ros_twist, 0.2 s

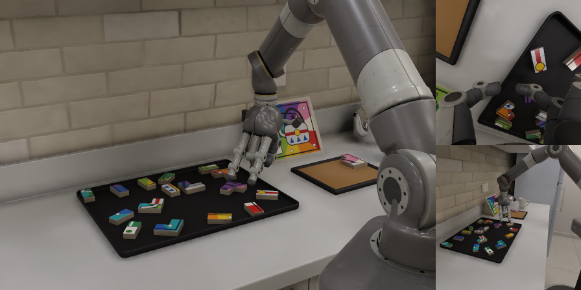R 557 -367 54, 0 2 -100, -8 100 2, 26, tips 0 -26 158, 30 125 157, 0 24 160, -30 125 157. Base. Camera -93 733 562, 55 -76 -33, -81 -58 -1

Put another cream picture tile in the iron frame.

twist: {linear: {x: 0.079, y: 0.180, z: -0.026}, angular: {x: 0.01, y: -0.01, z: 0.33}}
gripper: {position: 0.026}
thumb: {thumb_x: 0.000, thumb_y: 0.000, thumb_z: 0.000}
index: {index_x: 0.000, index_y: 0.000, index_z: 0.000}
middle: {middle_x: 0.000, middle_y: 0.000, middle_z: 0.000}
ring: {ring_x: 0.000, ring_y: 0.000, ring_z: 0.000}
cmd_vel: {linear: {x: 0.000, y: 0.000}, angular: {z: 0.00}}
